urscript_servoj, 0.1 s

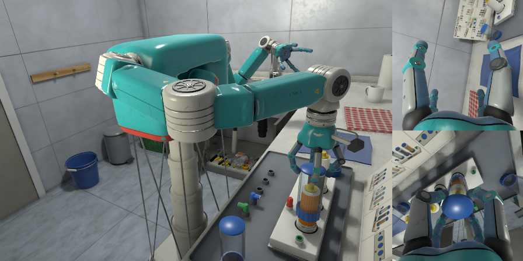R joints 78 36 -66 80 84 -92 -137, 519 -140 210, 0 0 -100, -97 -25 0, 51, tips 0 -31 123, 31 0 122, 0 34 123, -33 0 123. L joints -13 37 64 122 -72 84 -149, 299 500 361, 82 -52 -23, -56 -72 -41, 126, tips 0 73 123, 73 0 123, 0 -73 123, -73 0 123. Torso joints 529. Base. Camera 603 -714 566, -54 74 -40, 82 56 -7
servoj([1.3663, 0.6369, -1.1604, 1.3961, 1.4694, -1.6123, -2.3904]) # right
rq_move(152) # right
set_thumb([0.000, -0.031, 0.123]) # right
set_index([0.031, 0.000, 0.122]) # right
set_middle([0.000, 0.034, 0.123]) # right
set_ring([-0.033, 0.000, 0.123]) # right
servoj([-0.2249, 0.6490, 1.1150, 2.1206, -1.2636, 1.4720, -2.6029]) # left
rq_move(0) # left
set_thumb([0.000, 0.073, 0.123]) # left
set_index([0.073, 0.000, 0.123]) # left
set_middle([0.000, -0.073, 0.123]) # left
set_ring([-0.073, 0.000, 0.123]) # left
set_torso([0.529])
set_base([0.000, 0.000, 0.0000])

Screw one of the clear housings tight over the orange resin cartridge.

servoj([1.3425, 0.6290, -1.1707, 1.3939, 1.4480, -1.5886, -2.3912]) # right
rq_move(181) # right
set_thumb([0.000, -0.018, 0.118]) # right
set_index([0.013, 0.002, 0.116]) # right
set_middle([-0.003, 0.012, 0.115]) # right
set_ring([-0.012, 0.002, 0.115]) # right
servoj([-0.2250, 0.6488, 1.1154, 2.1200, -1.2632, 1.4723, -2.6039]) # left
set_base([0.000, 0.000, -0.0003])
